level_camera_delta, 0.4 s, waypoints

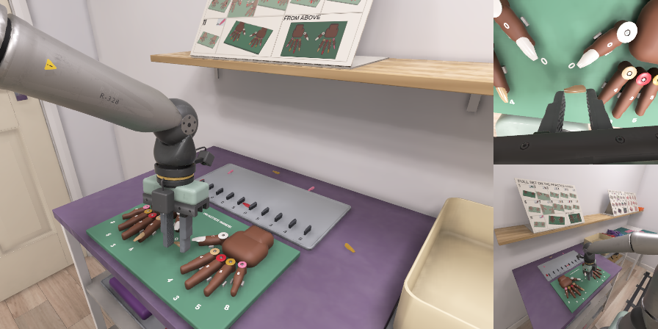R -138 365 451, -7 99 -15, 91 0 -42, 27. Base. Camera 414, -1 42 91, 100 2 0

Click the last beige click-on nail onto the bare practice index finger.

R501521496499501500498 B500500500
